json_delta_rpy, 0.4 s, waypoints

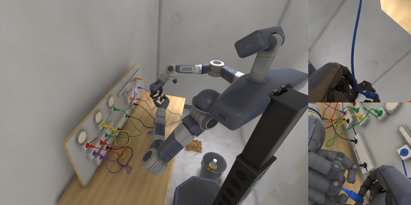R 564 136 191, 5 0 -100, 6 100 0, 2, tips 18 34 106, 19 57 108, 7 45 63, -10 43 56, -22 42 51. L 536 135 216, 98 -5 20, 5 100 0, 11, tips 17 -29 106, 17 -65 108, 6 -43 74, -10 -40 66, -21 -39 59. Base. Camera -244 697 878, 67 -45 -59, -55 -84 2

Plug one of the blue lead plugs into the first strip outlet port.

{"right": {"position": {"x": 0.0, "y": 0.1, "z": 0.1}, "grip": 0.00, "thumb": {"thumb_x": 1.0, "thumb_y": 3.5, "thumb_z": -1.3}, "index": {"index_x": 0.7, "index_y": -4.7, "index_z": -2.6}, "middle": {"middle_x": 0.0, "middle_y": -0.2, "middle_z": -0.1}, "ring": {"ring_x": -0.3, "ring_y": -0.3, "ring_z": -0.3}, "little": {"little_x": 0.5, "little_y": -0.4, "little_z": 0.8}}, "left": {"position": {"x": 2.3, "y": -0.3, "z": -7.0}, "rotation": {"roll": -0.1, "pitch": 0.2, "yaw": 0.0}, "grip": 0.10, "thumb": {"thumb_x": 0.0, "thumb_y": -2.0, "thumb_z": 0.0}, "index": {"index_x": -0.2, "index_y": 2.0, "index_z": -0.1}, "middle": {"middle_x": -0.4, "middle_y": -0.3, "middle_z": -0.5}, "ring": {"ring_x": -0.1, "ring_y": -0.1, "ring_z": 0.3}, "little": {"little_x": 0.3, "little_y": 0.0, "little_z": -0.7}}}
